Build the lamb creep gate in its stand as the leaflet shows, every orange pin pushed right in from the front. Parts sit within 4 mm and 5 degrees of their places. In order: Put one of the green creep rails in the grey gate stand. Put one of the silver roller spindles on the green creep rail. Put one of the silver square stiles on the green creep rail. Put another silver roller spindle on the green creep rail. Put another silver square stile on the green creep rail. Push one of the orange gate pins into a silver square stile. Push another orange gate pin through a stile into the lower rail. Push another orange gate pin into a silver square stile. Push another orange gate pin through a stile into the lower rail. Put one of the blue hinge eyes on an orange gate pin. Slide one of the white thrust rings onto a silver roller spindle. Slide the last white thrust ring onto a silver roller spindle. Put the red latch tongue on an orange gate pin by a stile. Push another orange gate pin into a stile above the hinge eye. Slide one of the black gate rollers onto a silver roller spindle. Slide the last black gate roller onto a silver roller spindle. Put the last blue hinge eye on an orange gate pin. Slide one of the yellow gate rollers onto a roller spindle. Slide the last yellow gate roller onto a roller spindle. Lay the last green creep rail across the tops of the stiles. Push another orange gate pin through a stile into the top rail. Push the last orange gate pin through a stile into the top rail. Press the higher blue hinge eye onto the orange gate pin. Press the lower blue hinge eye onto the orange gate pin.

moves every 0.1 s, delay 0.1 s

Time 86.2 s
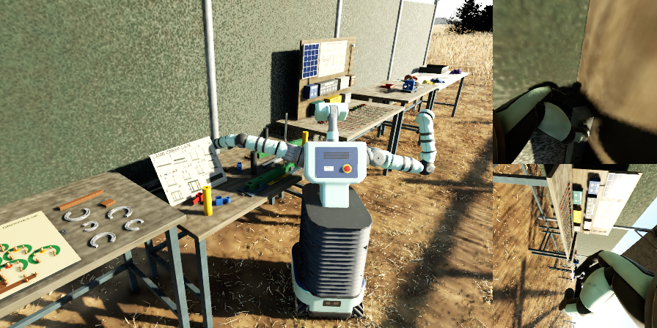C524 R769641698571562532476480595015t514521590i514559592m505536562e753686645 L402715727459579454575500434023t513479605i520444606m505443605e491655688

L501499499t500490498i500504499m500504499
Lt501480494i499509497m499508497
Lt503474490i498513496m499512495
Lt502478492i498512496m500510496
Lt501479491i498512496m500511495
Lt500486495i499509497m500508497
Lt500483494i499510497m499509496
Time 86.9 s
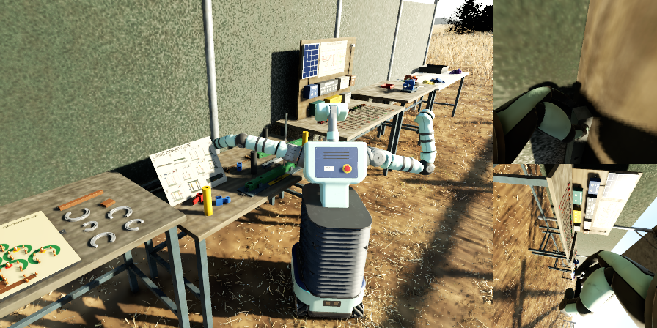C524 R769641698571562532476480595015t514521590i514559592m505536562e753686645 L402715727459579454575500434018t514475604i520445605m505445605e491655688

Lt500480493i499511497m499510496
Lt500477491i499512496m500511495
hold
Lt500476491i498514496m500512495
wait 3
L501497499
L501495499
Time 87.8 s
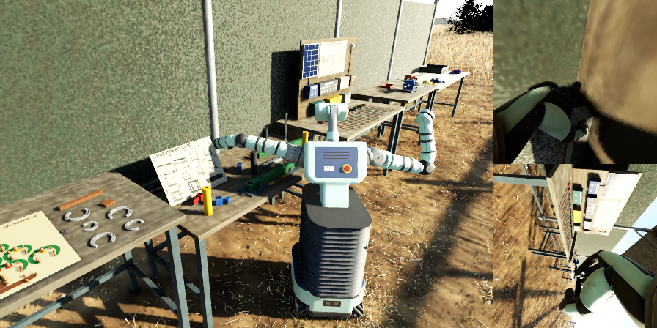C524 R769641698571562532476480595015t514521590i514559592m505536562e753686645 L402715727459579454575500434017t514475604i520445605m506445604e491655688

L501491500
L501486500
L505486502
L511489508
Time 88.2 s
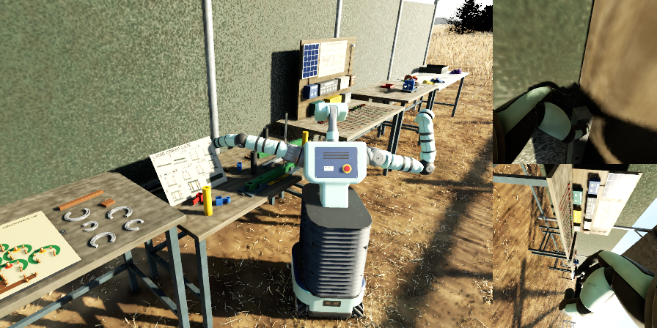C524 R769641698572562532476480595015t514521590i514559592m505536562e753686645 L402711727459579454575500434017t514475604i519445605m506445605e491653687

L517492514500501500500
L521495518
L523497519500501500500
L523497520
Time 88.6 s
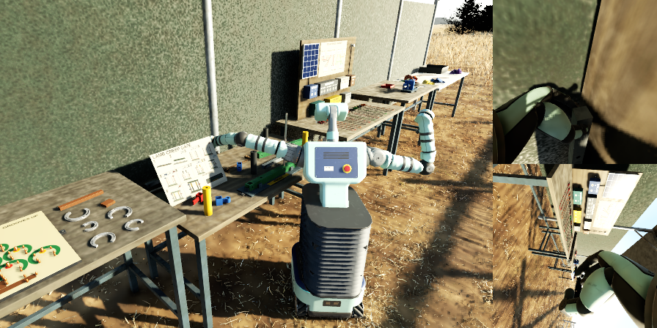C524 R769641698572562532476480595015t514521590i514559592m505536562e753686645 L409710734459579454574500433017t514475604i519445605m506444605e491651685

L525497520500502500500
L530497520500503500500
L525497515
L512497506
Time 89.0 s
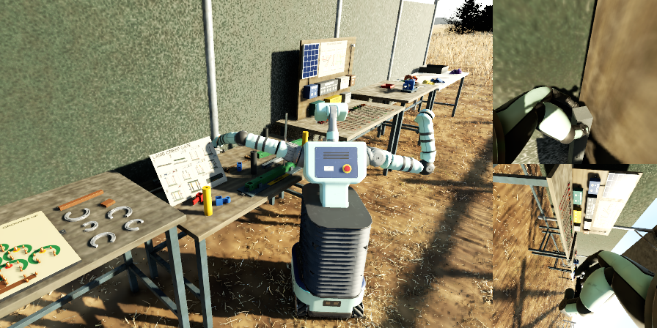C524 R769641698572562532476480595015t514521590i514559592m505536562e753686645 L421710743457579455572500431017t514475604i519445605m506444605e491650685

hold
hold
hold
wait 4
L514497508500502500500
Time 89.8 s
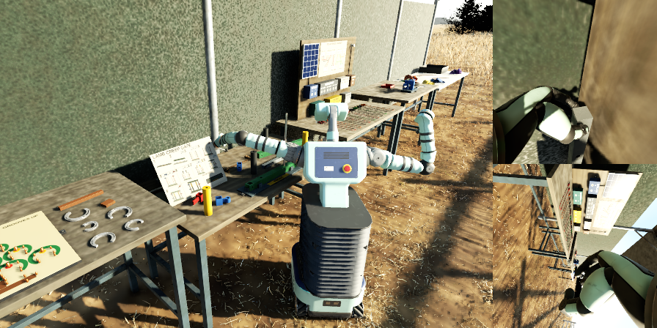C524 R769641698572562532476480595015t514521590i514559592m505536562e753686645 L422710744458579455572500431017t514475604i519446605m506444605e491650685

L529497517500503500500
L535497520500503500500
L535497519500503500500
L534497518500503500500t500477491i499513495m499514494
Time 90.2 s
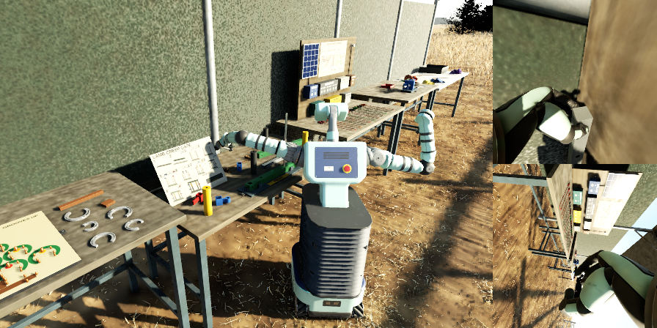C524 R769641698572562532476480595015t514521590i514559592m505536562e753686645 L434710751456579457569500428017t513475604i519446605m506444605e492649686

L534497518500503500500
L535498518500503500500
L535498518
L535497518500502500500
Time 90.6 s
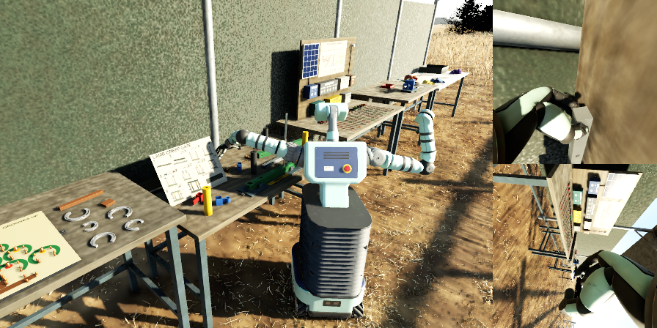C524 R769641698572562532476480595015t514521590i514559592m505536562e753686645 L449710759454579459566500425017t513475604i520446605m507444605e493649690

L535497518500503500500
L534497518500503499500
L534497518500502499500
L534498519500502500500e512499524
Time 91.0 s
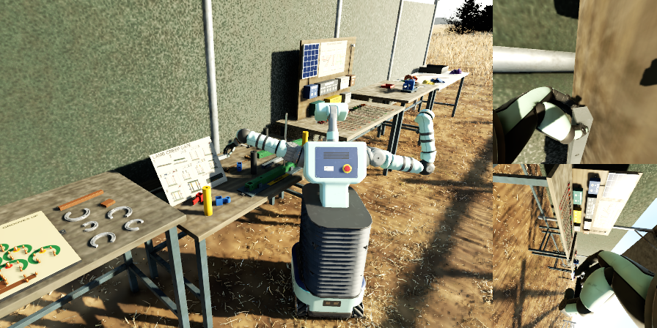C524 R769641698572562532476480595015t514521590i514559592m505536562e753686645 L465710767453579461563500423017t513475604i520446605m507444605e496649696

L533498520
L532497521500501500500
L532497521
L528497520500501500500
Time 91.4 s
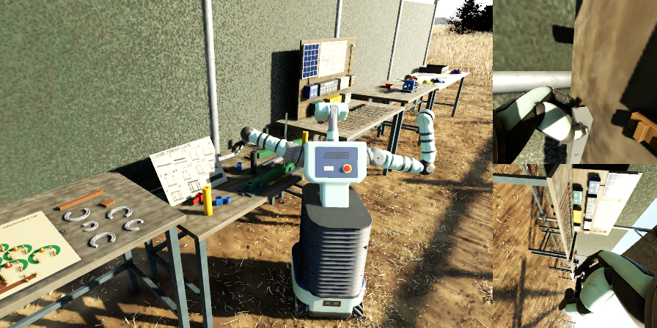C524 R769641698571562532476480595015t514521590i514559592m505536562e753686645 L479710776452579462562500422017t513475604i520446605m507444605e502649706

L524497518t502477492i498512496
L521498518
L521498518
L520498517
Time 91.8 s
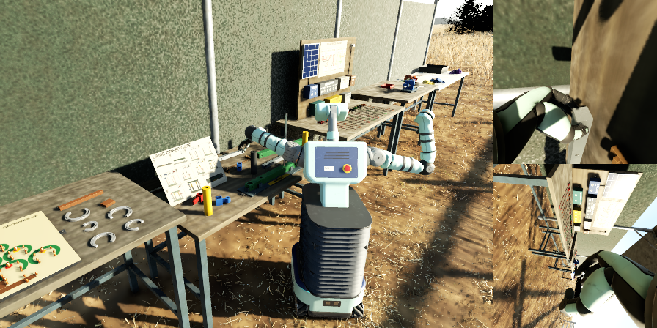C524 R769641698571562532476480595015t514521590i514559592m505536562e753686645 L490710785451579462562500421017t513475604i520446605m507445605e508651715

L519498516500499500500
L513502510
L506506504
L501508501
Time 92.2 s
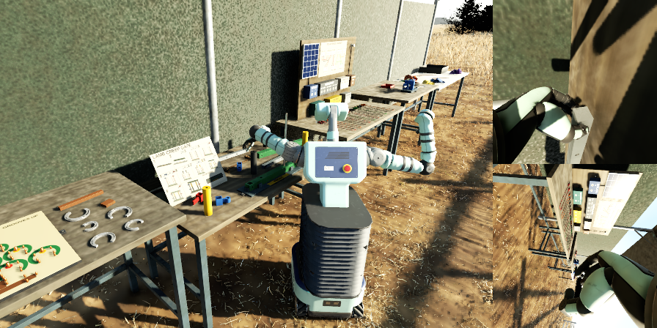C524 R769641698571562532476480595015t514521590i514559592m505536562e753686645 L497711791452578461563500422017t513475604i520446605m507445605e514653720

L500508499
L500504499
hold
hold
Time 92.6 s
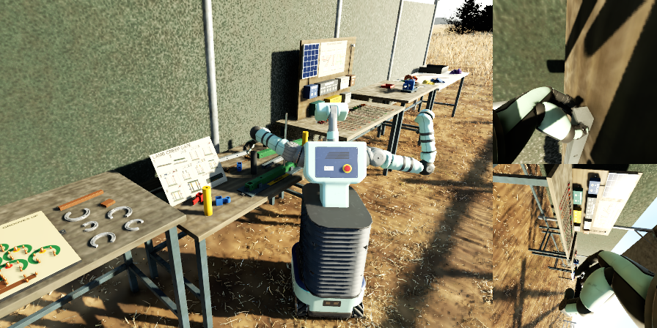C524 R769641697571562532476480595015t514521590i514559592m505536562e753686645 L497714791452578461562500422017t513475604i520446605m507445605e514654721

hold
L500499498t501488496i499506498m499507497
Lt500499500i500501500m500501500
Lt500501500i500499500m500499500
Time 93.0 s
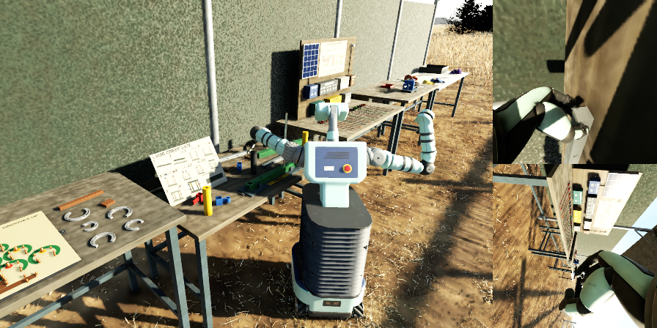C524 R769641698571562532476480595015t514521590i514559592m505536562e753686645 L497715791452578461562500422019t514477605i520446605m507445605e514654721

Lt500501500i500498500m500498500
Lt500501500i500498500m500497500
Lt500501500i500497500m500497500
Lt499508499i500492500m500492500
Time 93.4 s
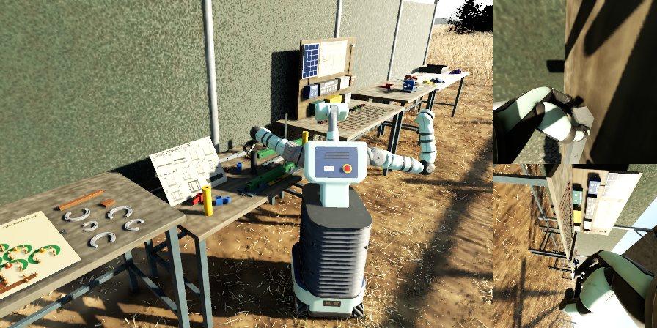C524 R769641698571562532476480595015t514521590i514559592m505536562e753686645 L497715791452578461562500422024t514479605i520443605m507442605e514654721

Lt499513499i500489500m499489500
Lt499510500m499492500
hold
hold
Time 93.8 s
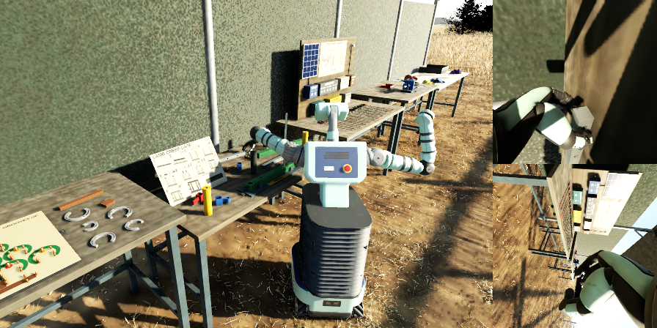C524 R769641698571562532476480595015t514521590i514559592m505536562e753686645 L497715791452578461562500422046t513490605i520432605m506432605e514654721

hold
L500498499i500499500
L500496500e504498502
L501488500e504495502
L502477501e504491501
L500472499501500499500e499491496
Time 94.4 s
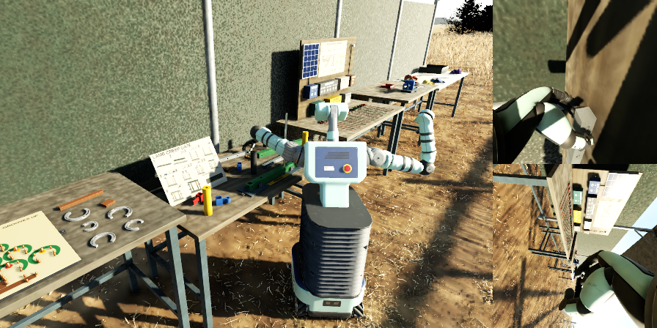C524 R769641698571562532476480595015t514521590i514559592m505536562e753686645 L498711792452578461562500422047t513491605i520431605m506432605e515651721

L495474493502500497500e492492491
L489481488504500496500e486492484
L483490485505500495500e483495481
L485496487504500495500
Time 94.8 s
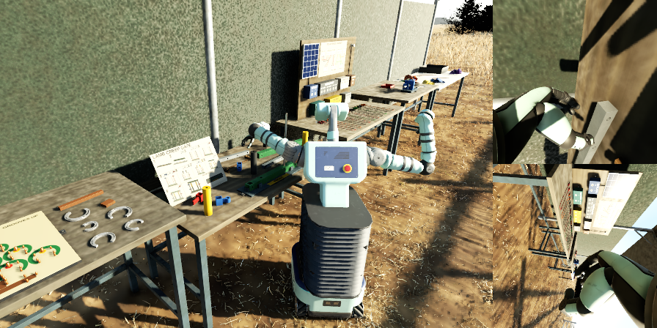C524 R769641697571562532476480595015t514521590i514559592m505536562e753686645 L494702789455582465562500422047t513491605i520431605m506432605e508647713

L493499493
L498499498
hold
hold
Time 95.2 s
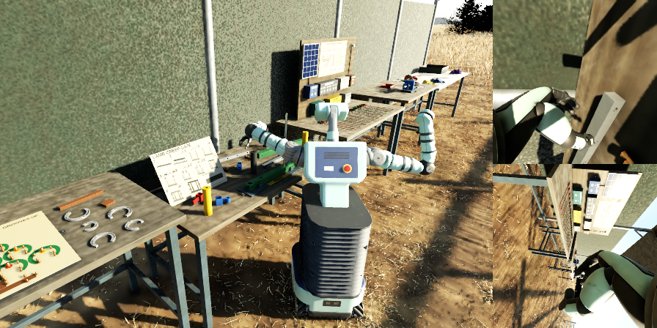C524 R769641698571562532476480595015t514521590i514559592m505536562e753686645 L492702787458585467562500422047t513491605i520431605m506432605e506647711

hold
hold
L499499499
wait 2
L499498499
hold
L498498498t500497500i500502500m500502500
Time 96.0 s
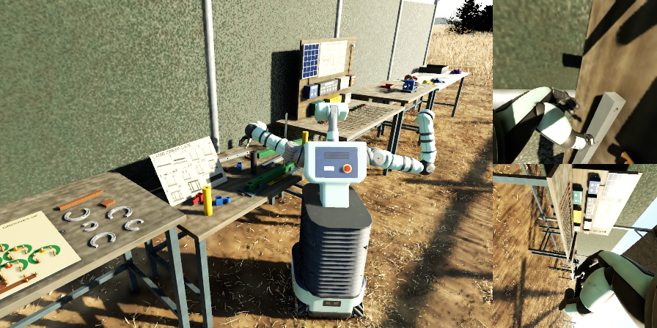C524 R769641698571562532476480595015t514521590i514559592m505536562e753686645 L491702787458585467562500422047t513491605i520431605m506432605e506647711

L491498493503501497500t500494500i499503500m500503500
L481498486506501494500t500498500i500502500m500501500
L470497479508501490500
L463497475510501487500
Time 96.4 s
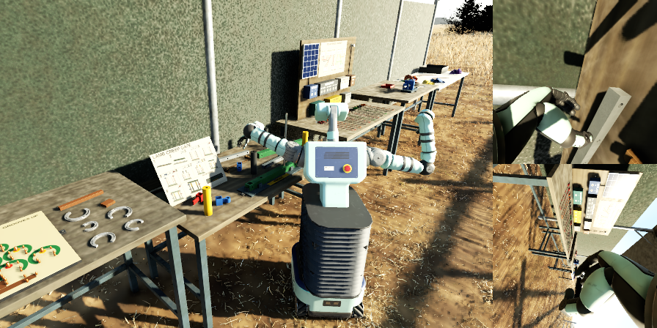C524 R769641698571562532476480595015t514521590i514559592m505536562e753686645 L485702783463589472561501421041t513487605i520434605m506434605e499647701

L462498474511501486500
L463497474511502486500
L466497473511502485500
L470497474511501486500
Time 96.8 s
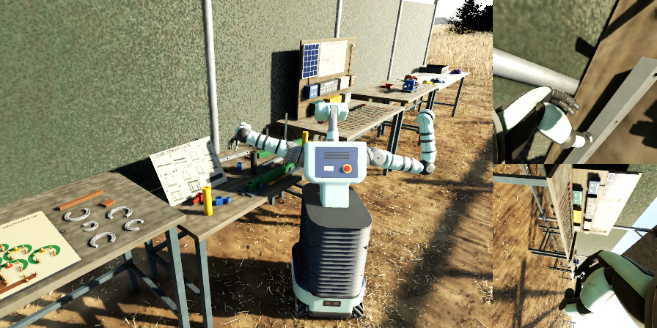C524 R769641697571562532476480595015t514521590i514559592m505536562e753686645 L469702772484598488559500420042t513488605i520434605m506433605e491646682

L476497479509501489500
L484497484506501492500
L492498491503500495500
hold
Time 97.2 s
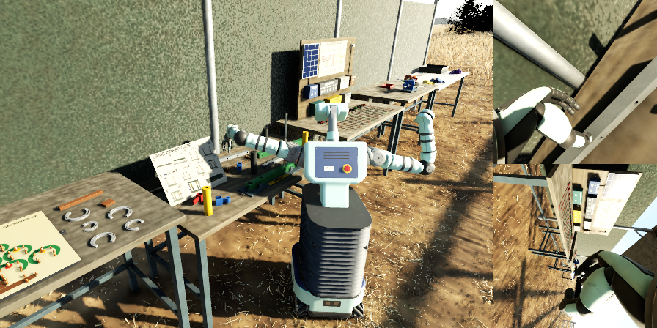C524 R769641697571562532476480595015t514521590i514559592m505536562e753686645 L460701765499600500558500419042t513488605i520434605m506433605e490646674

hold
hold
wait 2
L501498499
hold
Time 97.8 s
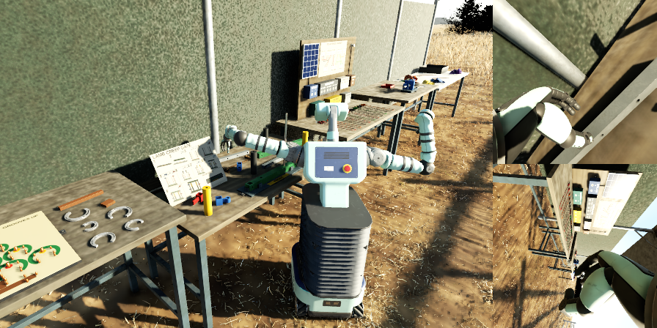C524 R769641698571562532476480595015t514521590i514559592m505536562e753686645 L460701765500600500559500419042t513488605i520434605m506433605e490646674

L501499499
hold
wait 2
L501510499
L502522498
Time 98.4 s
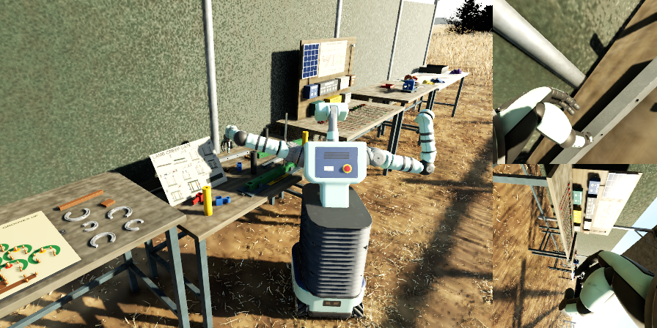C524 R769641698571562532476480595015t514521590i514559592m505536562e753686645 L460702765500600500559500419042t513488605i520434605m506433605e490646674

L501525498
L500522499
L500515499
L500509499
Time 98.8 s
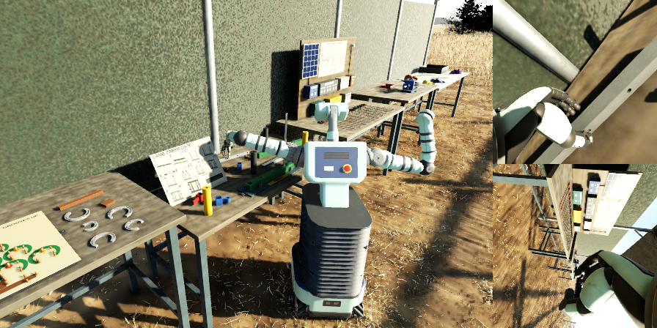C524 R769641698571562532476480595015t514521590i514559592m505536562e753686645 L461713764500600500559500419042t513488605i520434605m506433605e490647676

L500504499
hold
hold
hold
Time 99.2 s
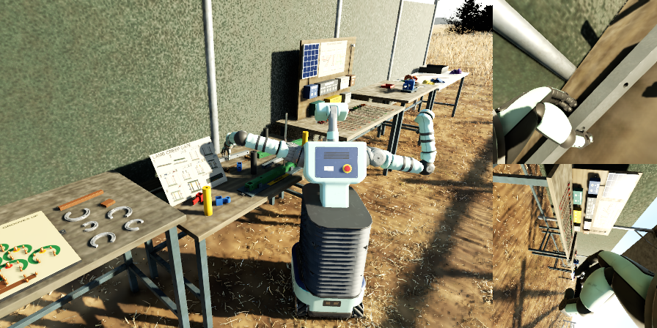C524 R769641698571562532476480595015t514521590i514559592m505536562e753686645 L461715764500600500559500419042t513488605i520434605m506433605e490647676

Lt502487500i498512500m498512500
Lt502484500i498510501m498512501
Li498510501m498512501
Lt501491500i499508500m499508500
Lt501487498i499510498m500511498
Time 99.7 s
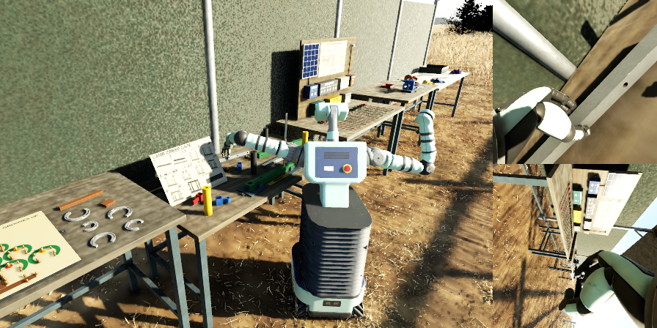C524 R769641697571562532476480595015t514521590i514559592m505536562e753686645 L461715764500600500559500419022t514477605i518443607m503444607e490647676

Lt501483496i499514497m500514496
Lt502479494i499513496
hold
Lt502477493m501512495
Lt501476493
hold
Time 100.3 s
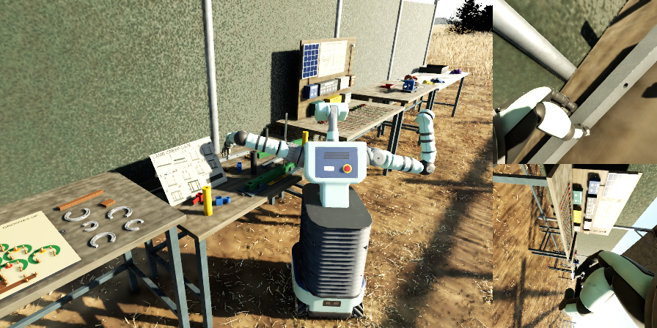C524 R769641697571562532476480595015t514521590i514559592m505536562e753686645 L461715764500600500558500419019t513477606i518446607m502446608e490647677

hold
L500495499
L500489499
L500481499
L501475499
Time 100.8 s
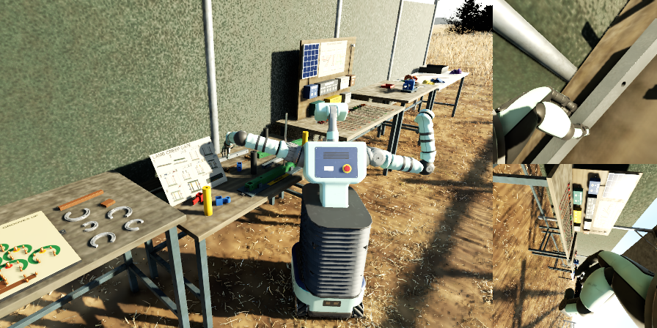C524 R769641698572562532476480595015t514521590i514559592m505536562e753686645 L460712764500600499559499419018t513477606i518445607m502446608e490647675

L502471499
L501472499
L501478499
L501484499
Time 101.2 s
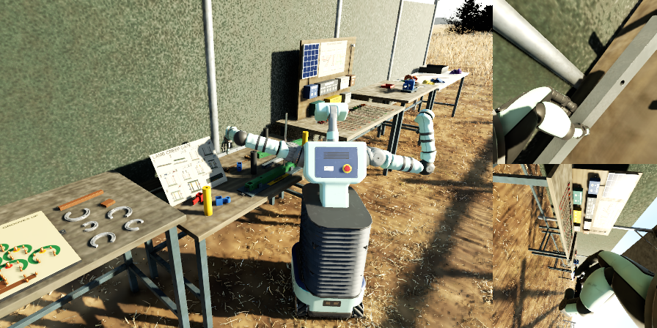C524 R769641698572562532476480595015t514521590i514559592m505536562e753686645 L461702764500600500559500419018t513476606i518445607m502446608e490646673

L500490499
hold
hold
L507490501499500503500
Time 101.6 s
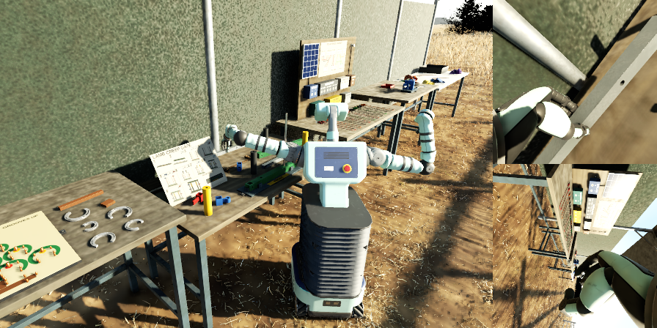C524 R769641698572562532476480595015t514521590i514559592m505536562e753686645 L460700764500600500559500419018t513476606i518445607m502446608e490646673

L513481502497501507500
L516473502495502511500
L518468501493503513500
L516467500493503514500
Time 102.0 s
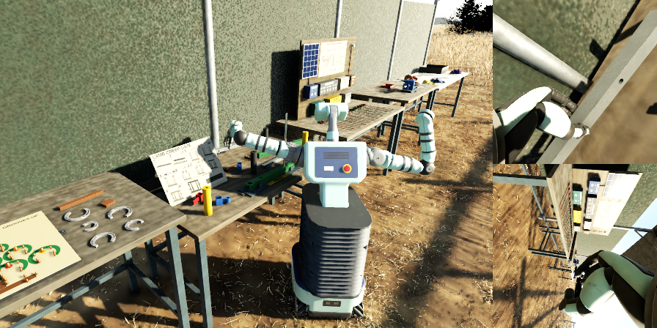C524 R769641698572562532476480595015t514521590i514559592m505536562e753686645 L466691765485599493556503417018t513476606i518445607m502446608e490645674

L513467500493502515500
L509469498493502515500
L506470496493503515500
L503471495493503515500
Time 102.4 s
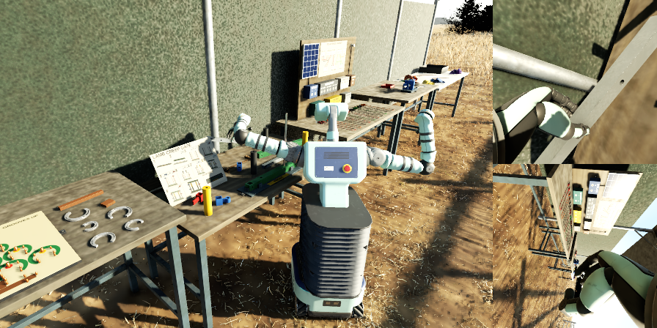C524 R769641698572562532476480595015t514521590i514559592m505536562e753686645 L469678764462591484552507415018t514476606i518445607m502446607e491644676

L501472494493503515500
L499474493493503515500
L497475492493503515500
L495476490493503515500
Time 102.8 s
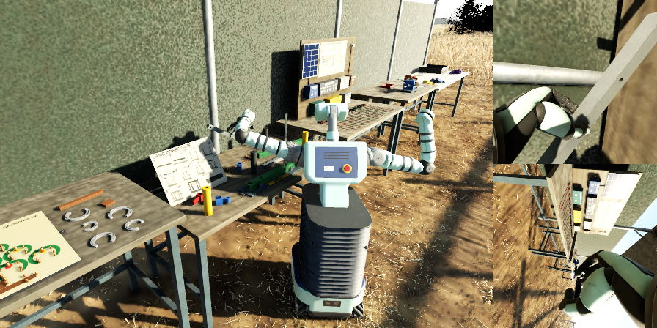C524 R769641698572562532476480595015t514521590i514559592m505536562e753686645 L468667762441578478546509412018t514476606i518445607m502447607e491644677

L493477489494503515500
L492479489494502515500
L492481488494502515500
L492483487494503515500e498503495
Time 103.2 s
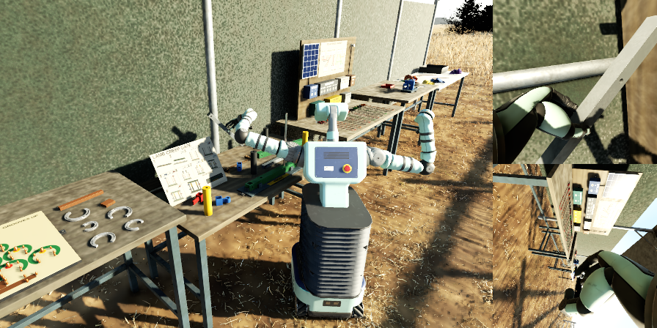C524 R769641698572562532476480595015t514521590i514559592m505536562e753686645 L464658757424560474540511409018t515476606i518445607m502447607e490643675

L492484486494503515500e497505492
L493486486495502515500
L495489486496502515500
L498493488497501513500
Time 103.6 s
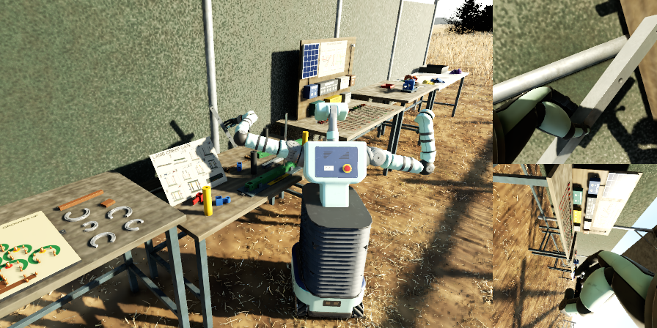C524 R769641698572562532476480595015t514521590i514559592m505536562e753686645 L460652751412539474533513406018t515476606i518445607m502447607e489645669

L500496491498500509500
L501497495
L501497498499500501500
hold
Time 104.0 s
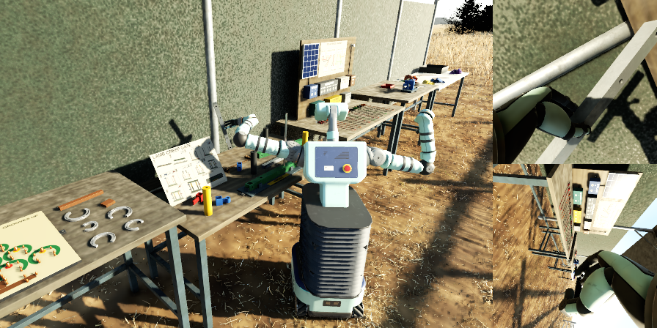C524 R769641698572562532476480595015t514521590i514559592m505536562e753686645 L459652749409531473532513406018t516477606i518445607m502447607e489645667

hold
hold
hold
L501496498
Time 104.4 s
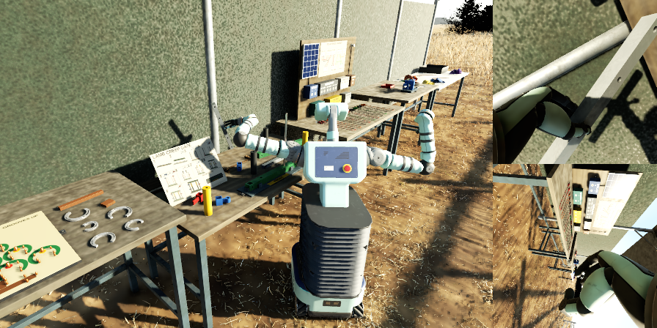C524 R769641698572562532476480595015t514521590i514559592m505536562e753686645 L459652749409531473532513406018t516477606i518445607m502447607e489645667

hold
hold
hold
B499498502
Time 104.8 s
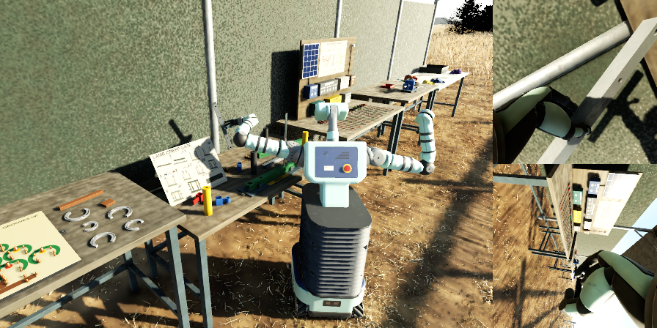C524 R769641698572562532476480595015t514521590i514559592m505536562e753686645 L459652749409531473532513406018t516477606i518445607m502447607e489645667

B496491508
B492482517
B488472525
B485463533
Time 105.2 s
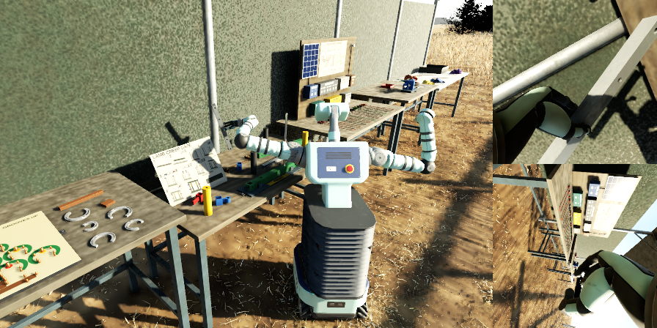C524 R771641701570562535471480594015t514521590i514559592m505536562e759686647 L460652738410531469536513408018t516476606i518445607m502447607e494645657

B482455540
L502496499 B480450546
B479445550
B477441553
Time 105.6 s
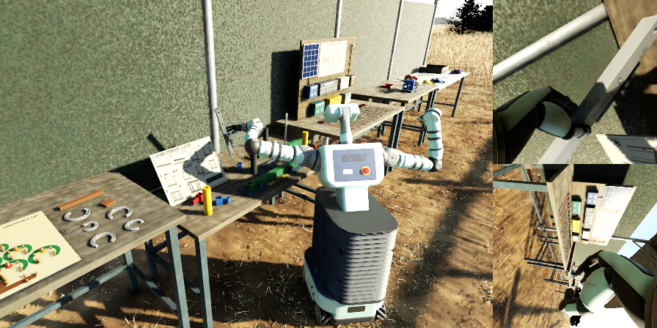C524 R780641712564562545458480589015t514521590i514559592m505536562e775686657 L466652705415531457549513414018t516476606i518445607m502447607e511645630

B476439555
B477439555
B477440554
B478444551
